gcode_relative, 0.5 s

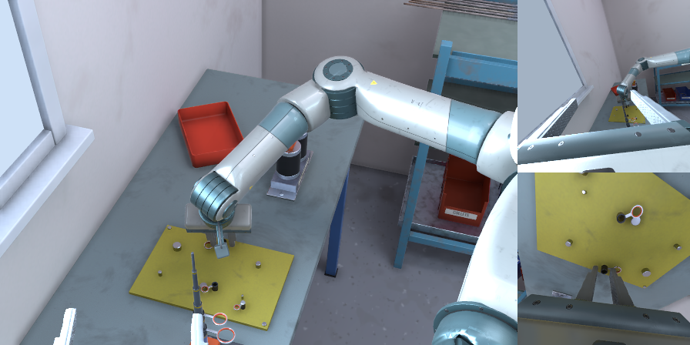R 643 -55 30, 21 -35 -91, 85 52 0, 29. L 412 428 480, 60 -78 -17, -80 -58 -17, 128. Base. Camera 69 715 1097, 39 -63 -67, -85 -53 0

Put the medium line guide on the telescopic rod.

T1 G91 G1 X0.1 Y0.3 Z-0.3 A-0.1 B0.1 C0.5 S0.0
